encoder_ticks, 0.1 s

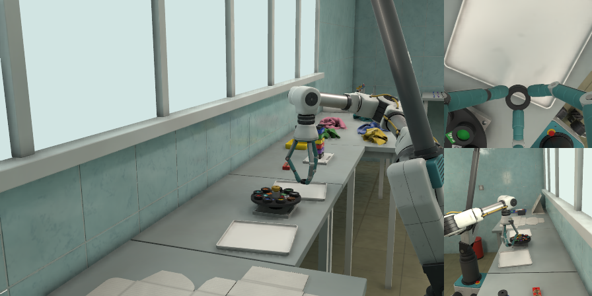R joints 140 61 -102 110 -71 100 38, 510 -243 891, 0 -1 -100, -98 -20 0, 27, tips 0 -20 199, 17 10 199, -16 10 199. Torso joints 129. Base. Camera -80 1295 1361, 51 -84 -21, -86 -51 -2
3637,2741,887,3297,1235,3181,2475,27,0,-20,199,17,10,199,-16,10,199,129,0,0,2048

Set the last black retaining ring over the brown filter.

3638,2650,907,3301,1278,3155,2636,12,0,-6,195,-2,-2,192,2,0,192,130,0,0,2048
